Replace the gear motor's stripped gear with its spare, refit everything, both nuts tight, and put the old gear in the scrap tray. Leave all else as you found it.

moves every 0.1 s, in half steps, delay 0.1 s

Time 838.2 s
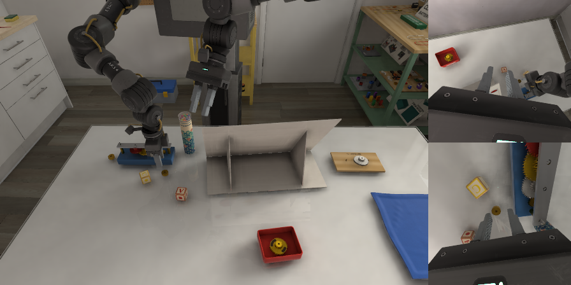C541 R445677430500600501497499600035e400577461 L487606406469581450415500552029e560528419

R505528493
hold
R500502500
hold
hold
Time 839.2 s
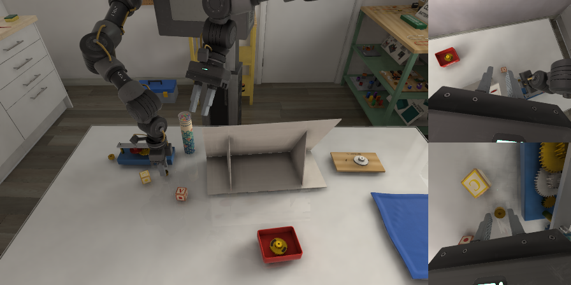C541 R447685428500600500498500600035e407582461 L486606406469581450415500553029e560528419

R500520500
hold
hold
hold
R500500500500500500487
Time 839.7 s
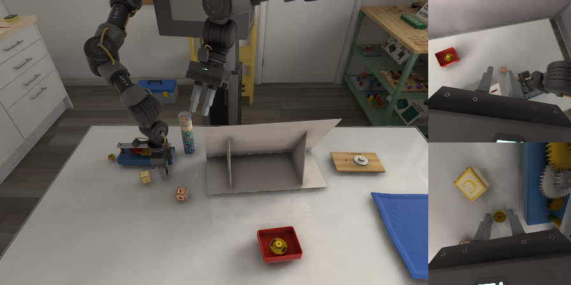C541 R447689428500600500500500600035e409585462 L486606406469581450415500553029e560528419

hold
hold
hold
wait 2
R500488500500498500496
R499472503500492500500
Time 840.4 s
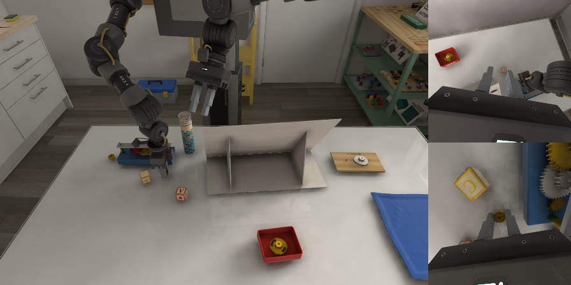C541 R447689428500600500499500600025e409585462 L486606406469581450415500553029e560528419

R500448512500466500500
R504428528500436500500
R506414554500412500500e461422483
R508412578500400500500
R507420588501398502500
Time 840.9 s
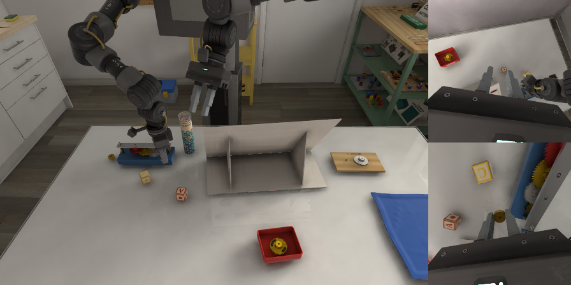C541 R448672436500600499452501588025e402574459 L486606406469581450415500553029e560528419

R506436579503402501500
R504472555503416501500
R503508533503434501500
R502526515502460499500
R500524504500482500500
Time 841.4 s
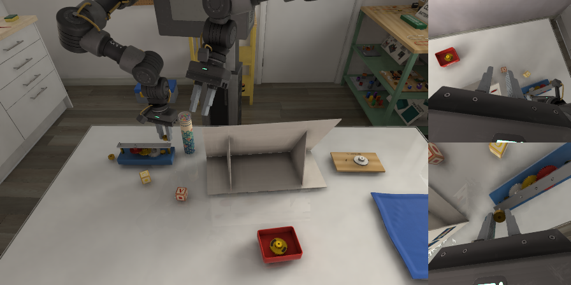C541 R449664450500600500406500534025e397563458 L487606406469581450415500553029e560528419

R500514500
hold
hold
hold
hold
R500502500
